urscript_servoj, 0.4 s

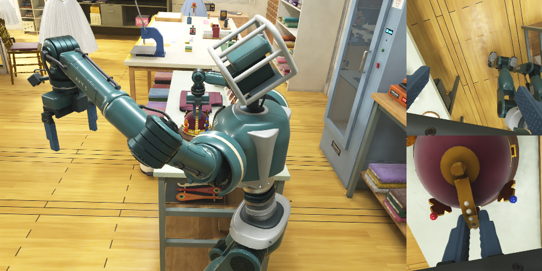R joints 76 71 -71 98 86 -96 86, 444 -401 147, -1 0 -100, -87 -50 0, 13. L joints 4 127 20 88 129 -111 11, 328 433 458, 0 0 -100, 0 -100 0, 110. Torso joints 425. Base. Camera -283 924 870, 40 -78 -48, -87 -48 5
servoj([1.3222, 1.2329, -1.2446, 1.7076, 1.5069, -1.6760, 1.5069]) # right
rq_move(224) # right
servoj([0.0700, 2.2226, 0.3555, 1.5310, 2.2595, -1.9437, 0.1955]) # left
rq_move(0) # left
set_torso([0.425])
set_base([0.000, 0.000, 0.0000])

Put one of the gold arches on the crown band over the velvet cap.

servoj([1.3026, 1.2339, -1.2506, 1.7081, 1.4980, -1.6520, 1.5062]) # right
rq_move(255) # right
set_base([0.000, 0.000, -0.0002])
